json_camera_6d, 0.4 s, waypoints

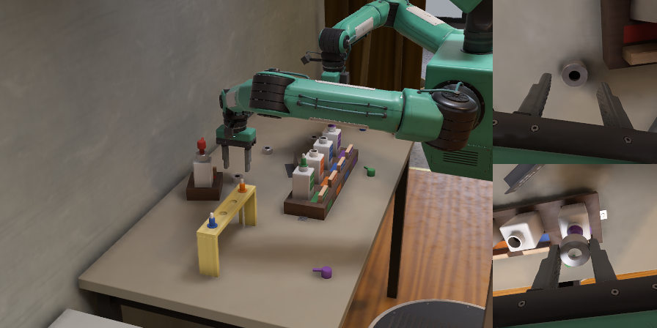R 264 -173 1942, 4 91 42, 37 -40 84, 35. L -28 5 1908, 2 90 42, -93 -14 34, 57. Base. Camera 867, -3 -90 -43
{"right": {"position": [0.264, -0.173, 1.942], "rotation": [-0.930, -0.125, 0.346, 0.366, -0.405, 0.838], "gripper": 0.035}, "left": {"position": [-0.028, 0.005, 1.908], "rotation": [-0.370, 0.403, -0.837, -0.929, -0.137, 0.344], "gripper": 0.057}, "base": [0.000, 0.000, 0.000]}

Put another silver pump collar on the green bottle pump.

{"right": {"position": [0.265, -0.164, 1.947], "rotation": [-0.930, -0.125, 0.346, 0.366, -0.405, 0.838], "gripper": 0.000}, "left": {"position": [-0.028, 0.018, 1.914], "rotation": [-0.370, 0.402, -0.838, -0.929, -0.137, 0.344], "gripper": 0.057}, "base": [0.000, 0.000, 0.000]}
